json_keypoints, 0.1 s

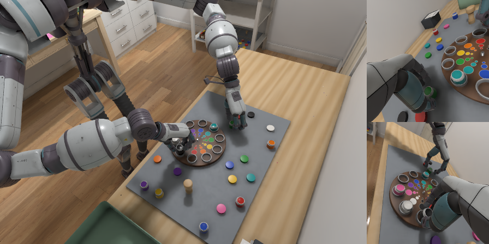R 566 -95 75, 1 0 -100, 57 82 0, 23, tips 21 33 153, 30 76 155, 6 77 154. L 686 156 46, 0 0 -100, -82 57 0, 47, tips 21 -24 153, 30 -91 155, 6 -91 155. Base. Camera 930 -486 846, -42 50 -76, 82 56 -8
{"right": {"points": [564.8, -95.3, 194.7, 553.5, -113.0, 74.6, 578.1, -77.6, 74.8], "thumb": [20.7, 33.0, 153.3], "index": [30.2, 76.4, 154.7], "middle": [6.2, 76.7, 153.8]}, "left": {"points": [685.8, 156.0, 165.6, 658.7, 174.7, 45.5, 713.6, 137.0, 45.7], "thumb": [20.9, -24.1, 153.5], "index": [30.1, -90.8, 154.8], "middle": [5.6, -91.5, 154.8]}, "base": [0.0, 0.0, 0.000]}

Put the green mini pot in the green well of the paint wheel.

{"right": {"points": [564.7, -95.1, 194.1, 557.7, -106.7, 74.0, 573.8, -83.6, 74.1], "thumb": [22.7, 49.6, 149.3], "index": [29.5, 64.4, 150.8], "middle": [6.5, 73.6, 152.7]}, "left": {"points": [685.7, 156.0, 165.0, 659.4, 174.1, 45.0, 712.6, 137.6, 45.1], "thumb": [20.9, -26.6, 153.5], "index": [30.1, -88.8, 154.8], "middle": [5.6, -89.5, 154.8]}, "base": [0.0, 0.2, 0.000]}
